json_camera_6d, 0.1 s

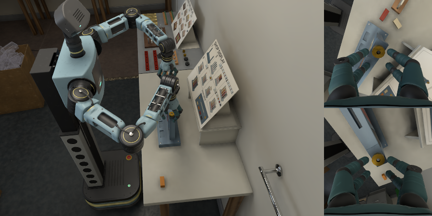R 42 41 1240, 4 68 73, 92 26 -29, 38, tips 19 -27 131, 19 28 131, -19 27 131, -19 -27 131. L 34 -175 1443, 4 68 73, 82 -44 37, 38, tips 18 27 131, 19 -27 131, -19 -26 131, -19 27 131. Base. Camera 1180, -4 -68 -73
{"right": {"position": [0.042, 0.041, 1.240], "rotation": [0.386, -0.684, 0.619, 0.922, 0.259, -0.289], "gripper": 0.038, "thumb": [0.019, -0.027, 0.131], "index": [0.019, 0.028, 0.131], "middle": [-0.019, 0.027, 0.131], "ring": [-0.019, -0.027, 0.131]}, "left": {"position": [0.034, -0.175, 1.443], "rotation": [-0.576, -0.585, 0.571, 0.817, -0.442, 0.371], "gripper": 0.038, "thumb": [0.018, 0.027, 0.131], "index": [0.019, -0.027, 0.131], "middle": [-0.019, -0.026, 0.131], "ring": [-0.019, 0.027, 0.131]}, "base": [0.000, 0.000, 0.000]}

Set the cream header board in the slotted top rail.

{"right": {"position": [0.041, 0.038, 1.238], "rotation": [0.386, -0.684, 0.619, 0.922, 0.259, -0.288], "gripper": 0.038, "thumb": [0.019, -0.027, 0.131], "index": [0.019, 0.028, 0.131], "middle": [-0.019, 0.027, 0.131], "ring": [-0.019, -0.026, 0.131]}, "left": {"position": [0.034, -0.178, 1.440], "rotation": [-0.576, -0.585, 0.571, 0.816, -0.442, 0.371], "gripper": 0.036, "thumb": [0.018, 0.024, 0.131], "index": [0.019, -0.025, 0.131], "middle": [-0.019, -0.024, 0.131], "ring": [-0.019, 0.024, 0.131]}, "base": [0.000, 0.000, 0.000]}
